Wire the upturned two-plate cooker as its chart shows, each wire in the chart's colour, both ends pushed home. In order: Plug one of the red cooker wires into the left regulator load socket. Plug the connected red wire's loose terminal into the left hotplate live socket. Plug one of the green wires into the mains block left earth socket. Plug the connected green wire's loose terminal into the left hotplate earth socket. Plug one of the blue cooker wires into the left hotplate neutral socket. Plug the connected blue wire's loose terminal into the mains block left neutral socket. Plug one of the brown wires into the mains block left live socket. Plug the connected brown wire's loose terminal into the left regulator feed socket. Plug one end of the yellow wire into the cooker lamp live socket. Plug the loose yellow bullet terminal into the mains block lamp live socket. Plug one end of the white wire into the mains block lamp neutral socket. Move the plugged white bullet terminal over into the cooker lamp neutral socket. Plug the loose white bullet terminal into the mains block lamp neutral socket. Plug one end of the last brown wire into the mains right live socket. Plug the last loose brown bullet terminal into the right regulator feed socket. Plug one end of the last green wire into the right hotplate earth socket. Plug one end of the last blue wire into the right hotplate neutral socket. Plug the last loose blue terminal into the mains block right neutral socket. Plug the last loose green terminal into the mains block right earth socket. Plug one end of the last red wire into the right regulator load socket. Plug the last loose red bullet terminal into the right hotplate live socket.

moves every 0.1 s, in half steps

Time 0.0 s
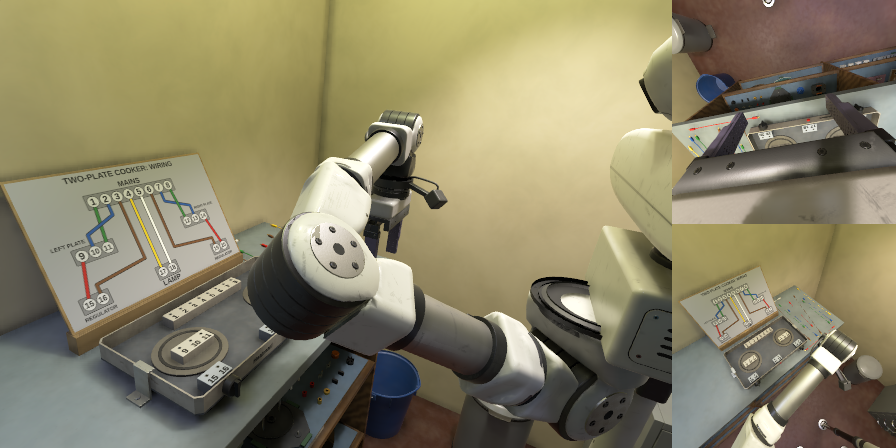C520 R527572409500600500455500411110e498536326

hold
R500494500
R500482500e500482500
R500464500e500464500
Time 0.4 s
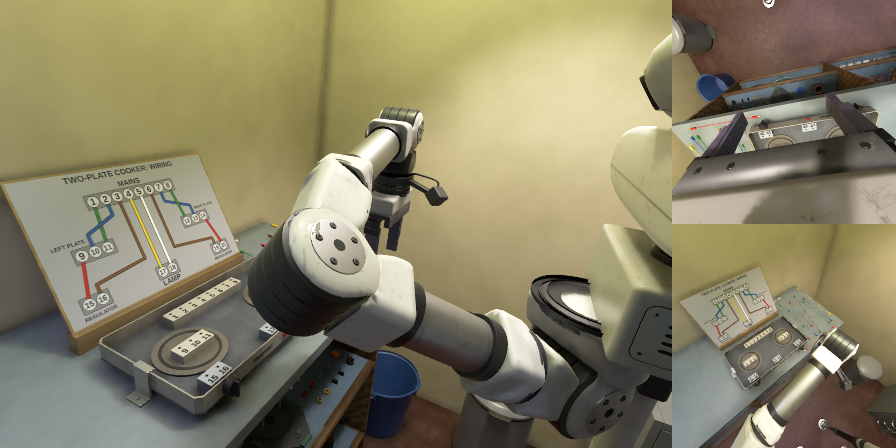C520 R527569409500600500455500411110e498535326

R500450500e500450500
R500444500e502448500
R500446500e502450500
R500452500e500454500
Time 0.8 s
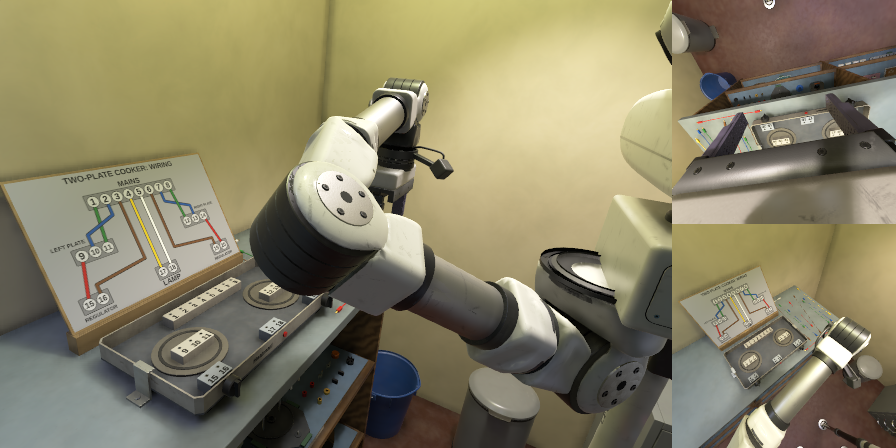C520 R527558409500600500455500411110e498525326

R500456500e500456500
R500462500e498458500
R500474500e498464500
R500488500
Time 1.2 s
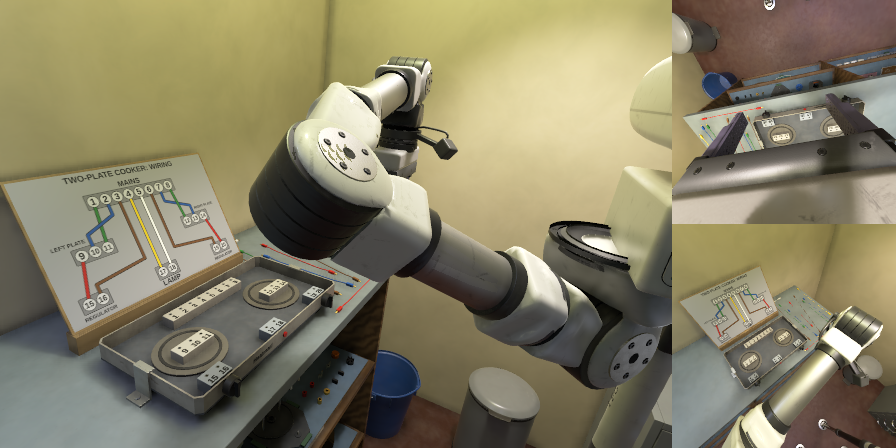C520 R527552409500600500455500411110e498517326

hold
hold
hold
hold
B501499498
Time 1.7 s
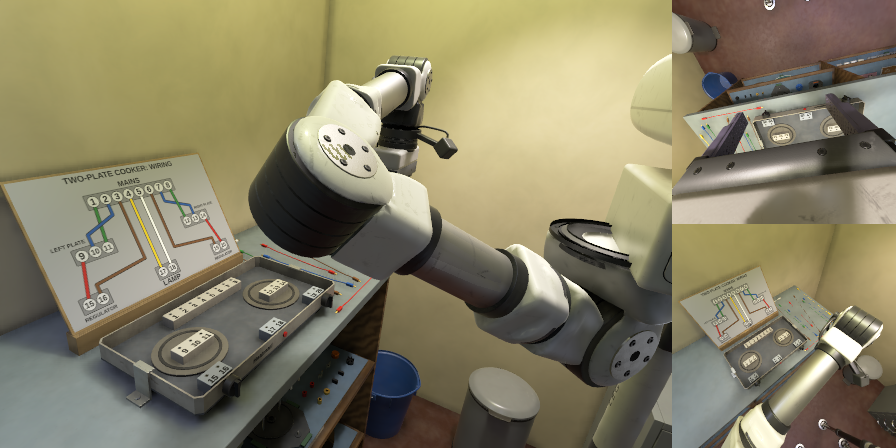C520 R527552409500600500455500411110e498516326

B506495492
B515488482
B524480471
B533472460
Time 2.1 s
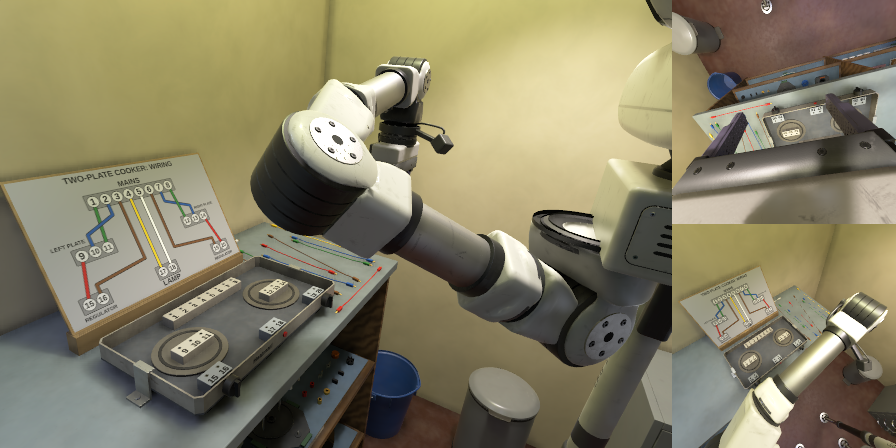C520 R529552422500600500450500413110e496516338

B539466450
B545461443
B548457437
B551454434
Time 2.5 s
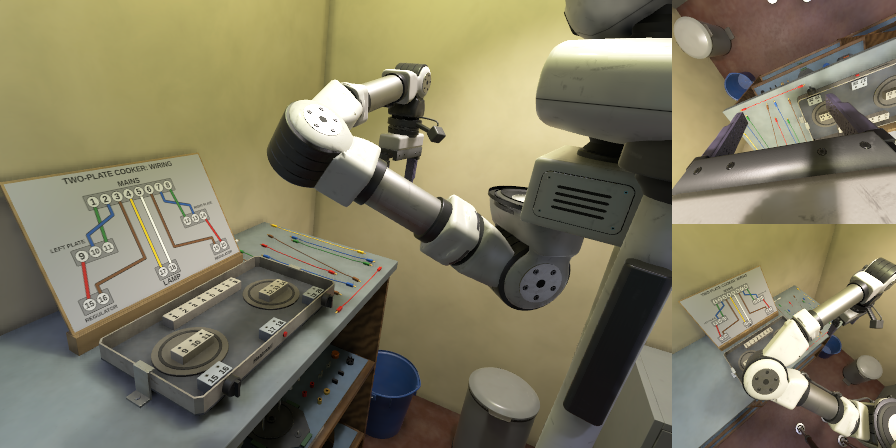C520 R537552454500600500438500421110e492516379

B552452432
B552453433
B550455436
B547459440
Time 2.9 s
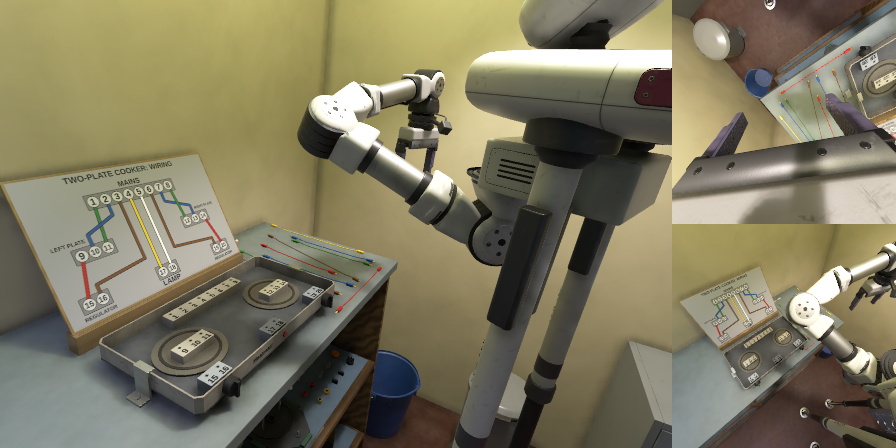C520 R558552501500600500424500436110e497516430

B542463447
B535469455
B527476465
B519484475
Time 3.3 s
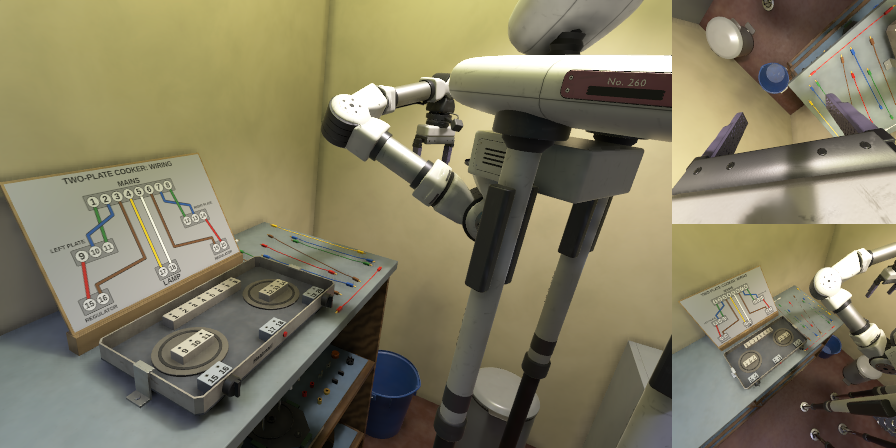C520 R574552525500600500416500445110e506516465

B510492486
hold
hold
hold
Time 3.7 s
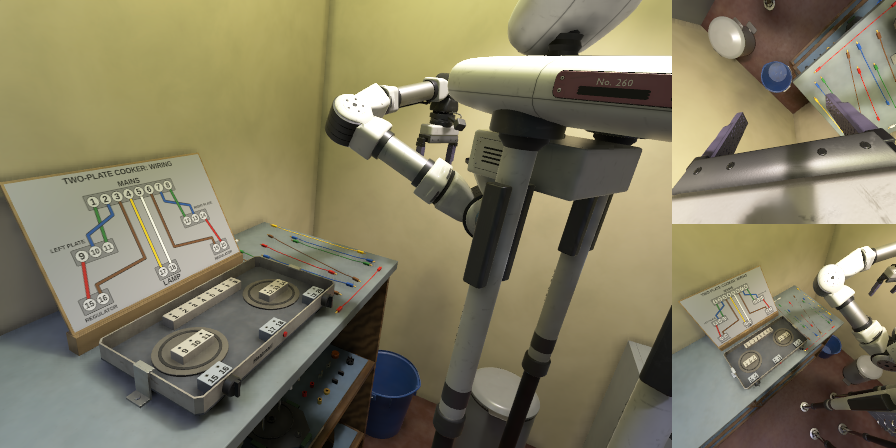C520 R576552527500600500416500446110e508516471

hold
hold
hold
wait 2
R502500500
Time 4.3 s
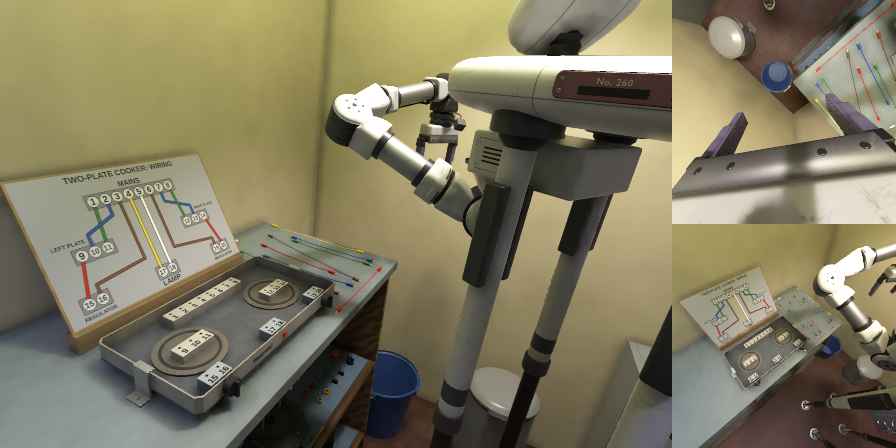C520 R576552527500600500416500446110e508516471

R504498499500500498500
R508494500501498496500e497508506
R513492498502498492500e496514507
R516490499502498490500e496518511
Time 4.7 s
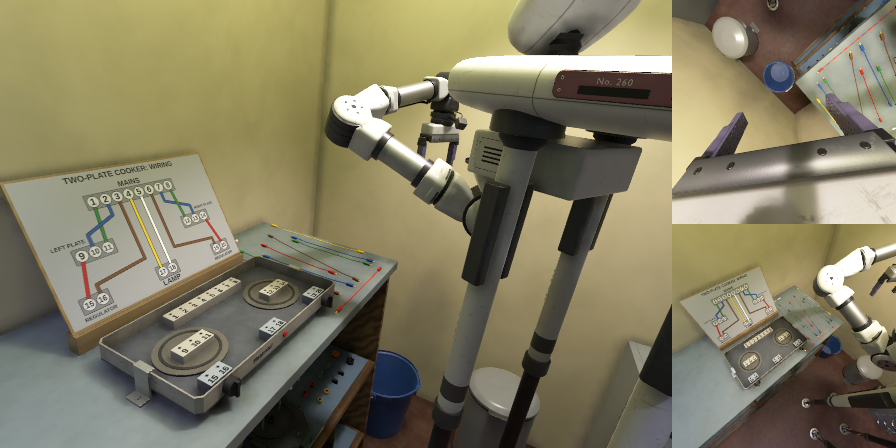C520 R577551527503600501416503446110e508517472

R519488496502496488500e495522513
R524482494502496488500e495526517
R526480493501496484500e494532519
R528478493500494482500e494536521
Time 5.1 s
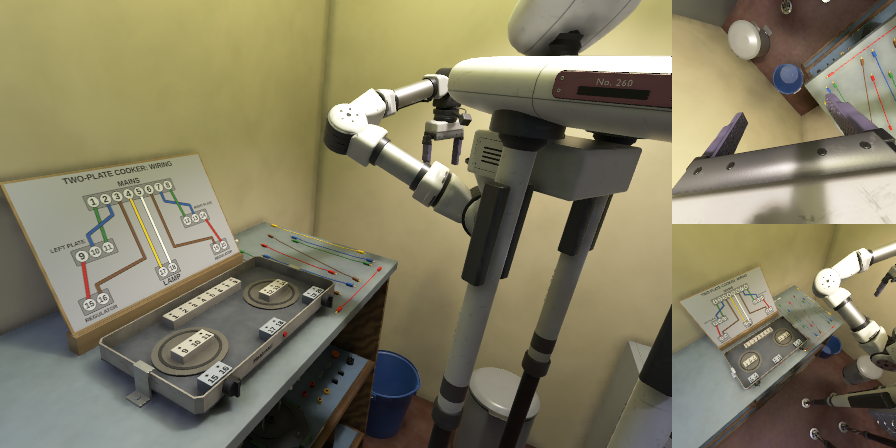C520 R582548526511599503418511444110e507522475

R528474491500494480500e493540523
R529470487500494478500e495546527
R529468485499492475500e496550530
R528466483497492473500e498556532
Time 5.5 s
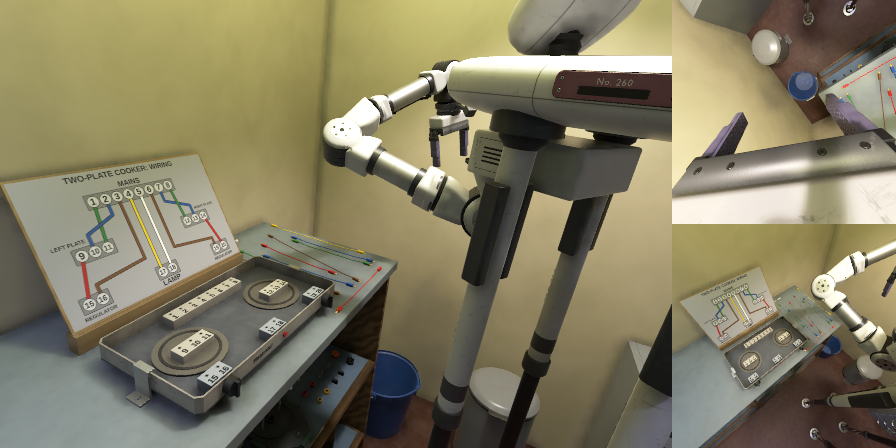C520 R587542524526596503423523440110e505531480

R526464481496492471500e498560530
R523460478492492468500e502564533
R519458477490490466500e506566534
R511458476487490465500e509574536
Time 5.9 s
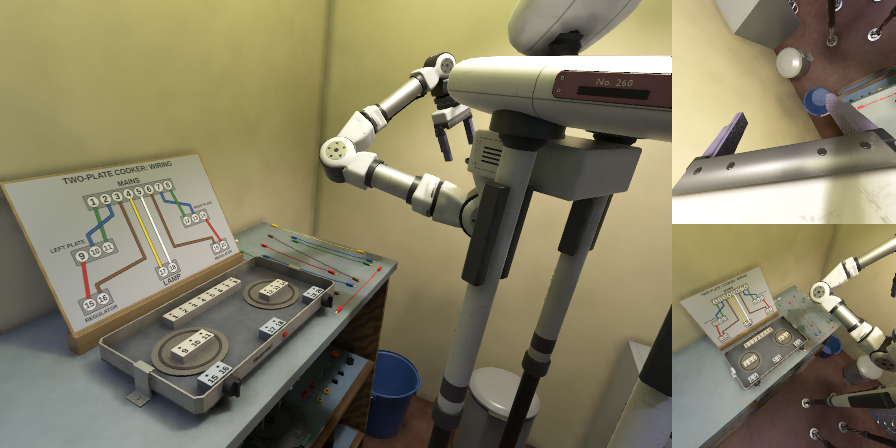C520 R592534519546589502434536434110e506543486

R505458473485490464500e513578537
R498460471481492462500e521580539
R490462469479492461500e524584535
R481466470475494460500e530588534
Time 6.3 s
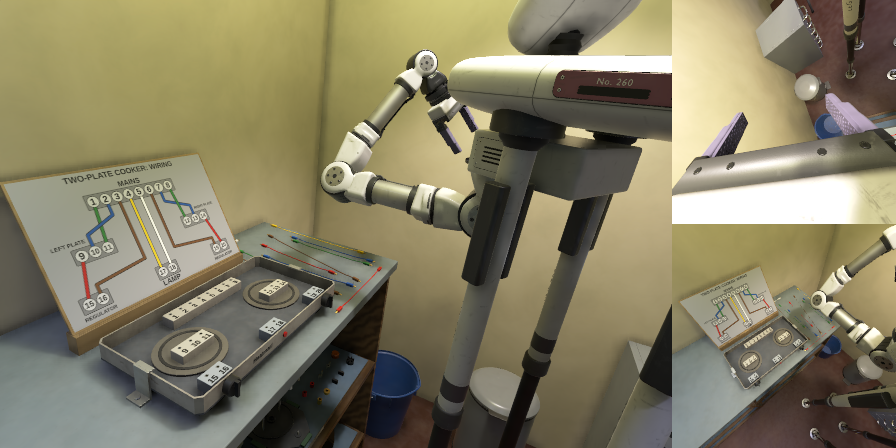C520 R592526514567574496449543425110e509559493

R473468470471494460500e536592534
R467474473467494461500e541594530
R458482475463496460500e546598525
R449490478461498462500e551598520
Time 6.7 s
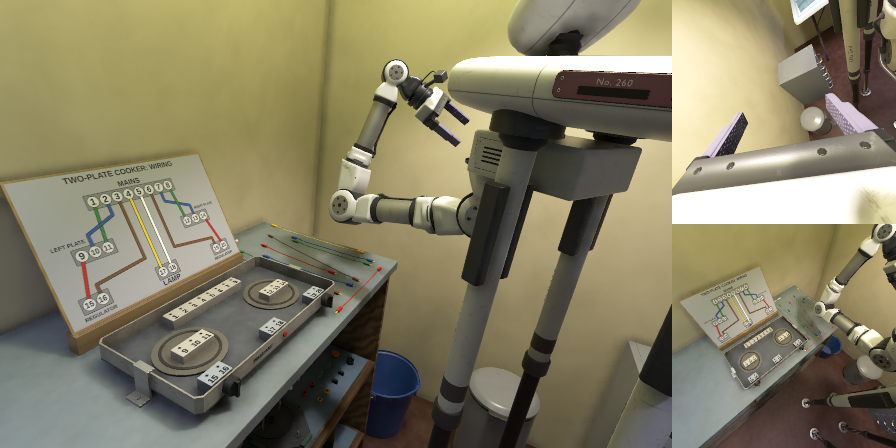C520 R585520508585550485463537415110e517578499

R445498479459502461500e560600518
R457496479470510457500e575592525
R486480479497520455500e586568541
R512466480521524453500e590540552
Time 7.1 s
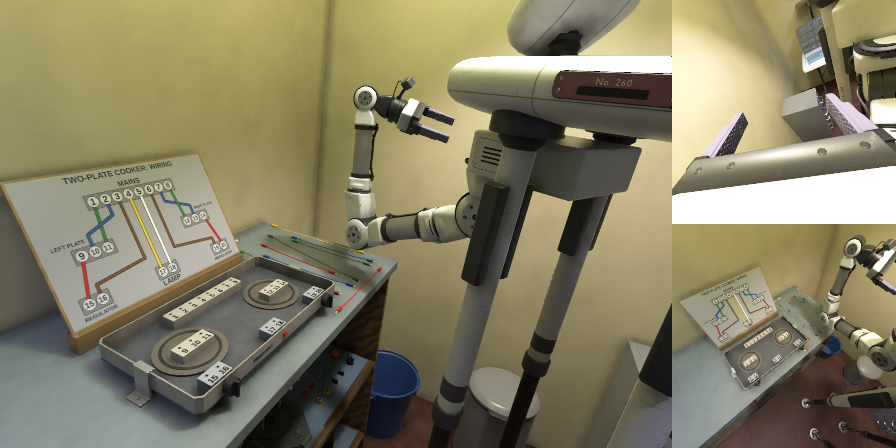C520 R577518504594520473468531410110e531596504

R522458480532526453500e591524555
R518458481532524449500e596522549
R510462482531524447500e599524544
R503468482527522446500e603526535
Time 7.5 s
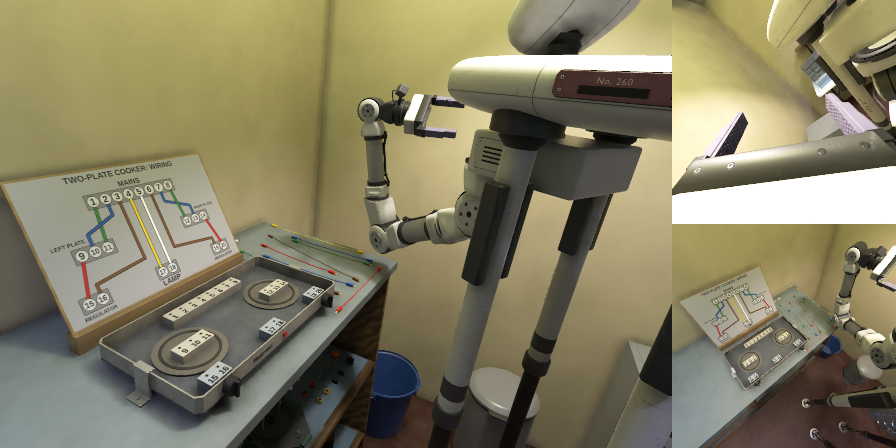C520 R580510500591495459470560426110e549600515

R499472485523520445500e605526527
R494474491519516443500e606526519
R489480496515514442500e608528511
R478484496516512440500e607524503
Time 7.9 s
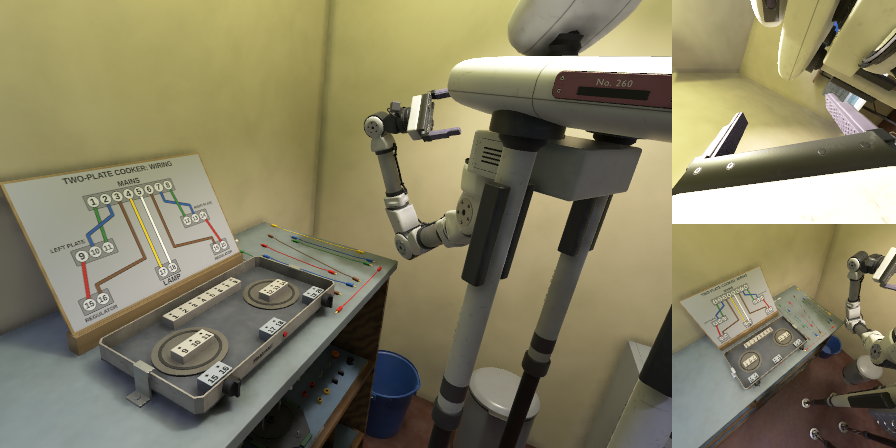C520 R579505498578468447490578438110e570606519

R460488488526504432500e602514502
R433494477538492422500e593496506
R416504471543484415500e588486509
R406520469542482410500e586482507
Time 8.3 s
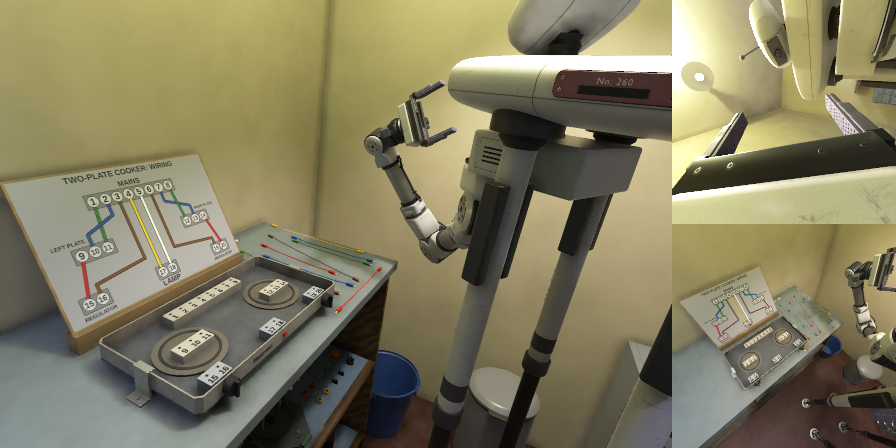C520 R567504494557446438534584458110e589606520

R391550464541490406500
R368588456540504400500
R354624453541514396500e581512471
R357652460537518395500e576518464
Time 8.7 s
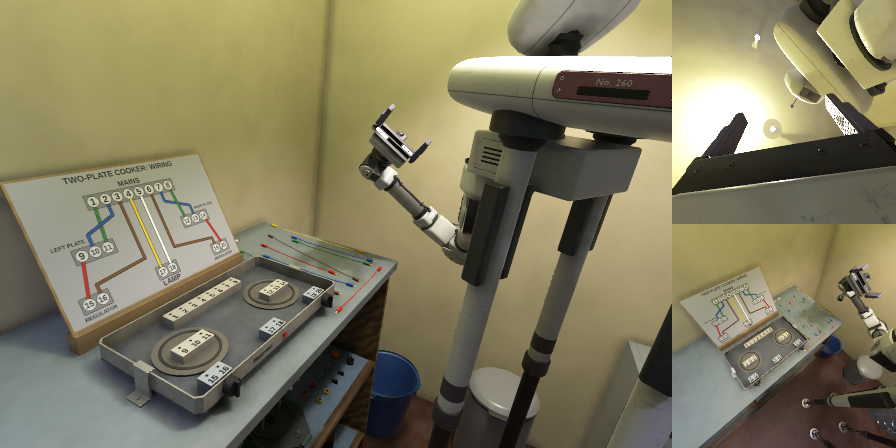C520 R543520486517438423583551477110e606606517

R367672470529518396500e571518459
R373674483518518398500e567502470
R370630499501516411500e544466507
R366570517489518433500e514430545
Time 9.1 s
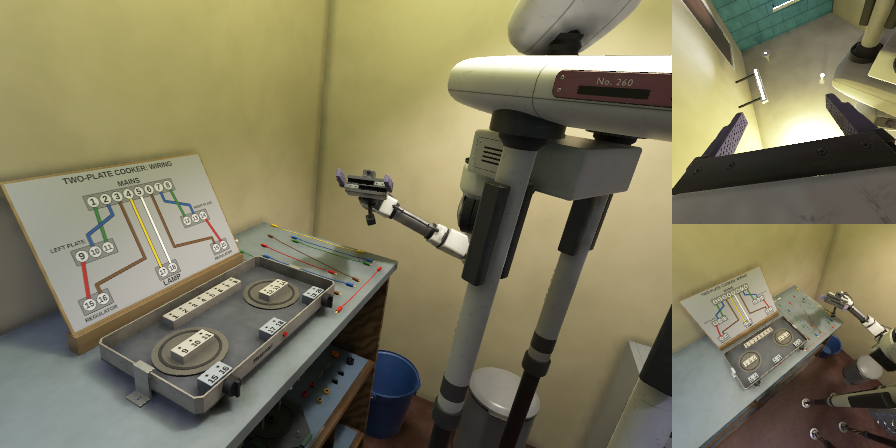C520 R517551483470452418595491471110e618607512

R365534524486522448500e489408565
R368532529488526455500e477402567
R374544530492528456500e472402560
R380556531499528455500e465402554
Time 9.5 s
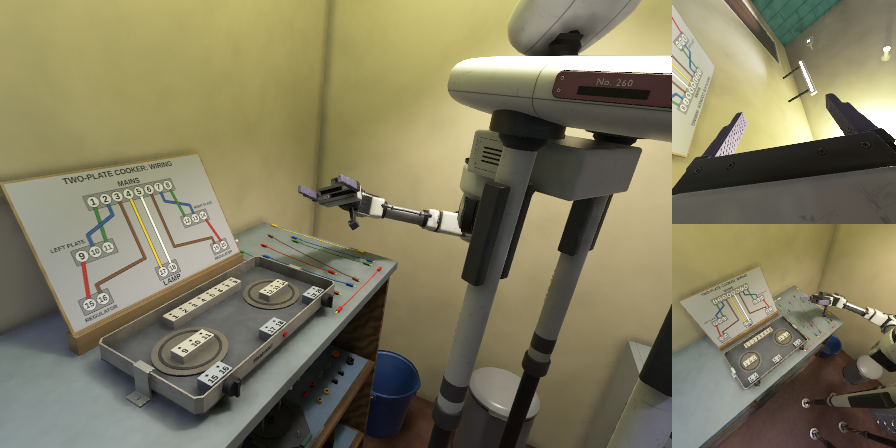C520 R491559488443459429581457460110e614589524

R387564535503530456500e463406546
R397572539508530457500e455406540
R408576543512530458500e459408533
R419578547516530458500e458410526
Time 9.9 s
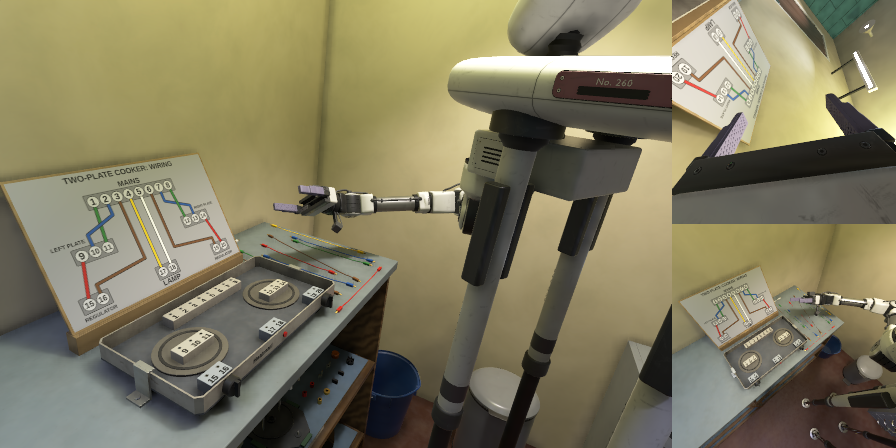C520 R471573496421482441555438444110e607571532

R431576550518530459500e457414520
R441572554520530461500e456414516
R452568558521528465500
R463562562523526468500e456424506
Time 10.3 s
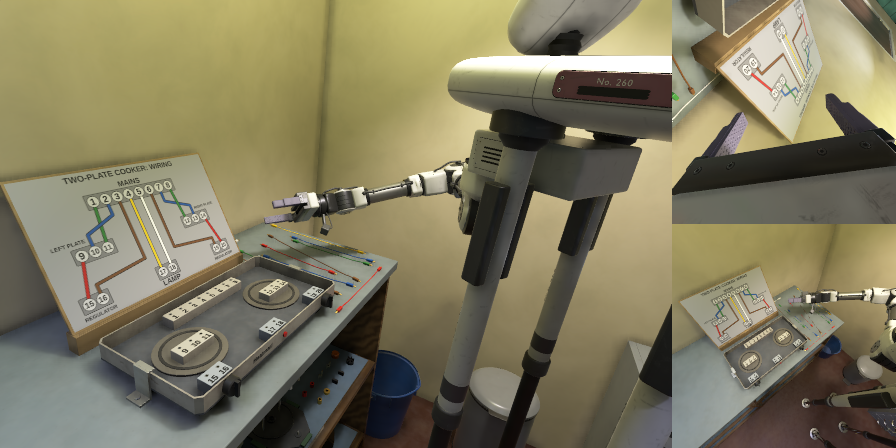C520 R459589507410511458525435428110e598556535

R473556564524526470500e459426502
R479548563524524470500e462428499
R486540560522522472500e466438495
R492532562521522476500e467446493
